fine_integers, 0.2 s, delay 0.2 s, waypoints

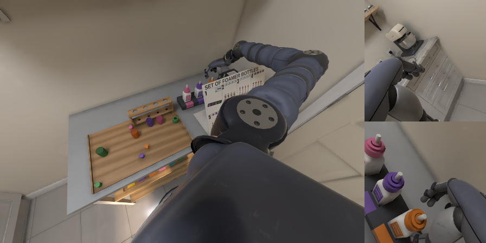R 333 -718 153, 0 0 -100, 100 3 0, 55, tips 15 12 124, 24 82 125, 7 82 125, -10 40 66, -21 39 59. L 429 419 316, 32 11 -94, -88 -32 -34, 96, tips 15 12 123, 21 -106 124, 4 -106 125, -13 -107 122, -28 -104 102. Base. Head -54 55. Camera 92 -58 633, 34 -46 -82, -81 -59 0
33322,-71841,15300,-21880,-22489,41,5523,1502,1189,12404,2414,8203,12535,681,8222,12495,-1022,3992,6601,-2121,3942,5924,42893,41938,31592,-23252,16336,-2920,9600,1507,1199,12309,2109,-10566,12423,398,-10619,12530,-1255,-10691,12154,-2815,-10437,10222,0,0,0,-9419,9608

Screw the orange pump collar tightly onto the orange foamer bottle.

33346,-71901,12996,-21959,-22440,-97,5541,1516,1178,12405,2411,8221,12536,677,8240,12498,-1029,3990,6611,-2199,4014,5765,42898,41928,31586,-23228,16369,-2860,9600,1506,1197,12309,2111,-10564,12424,397,-10617,12530,-1256,-10692,12153,-2815,-10436,10223,3,0,4,-9270,9586
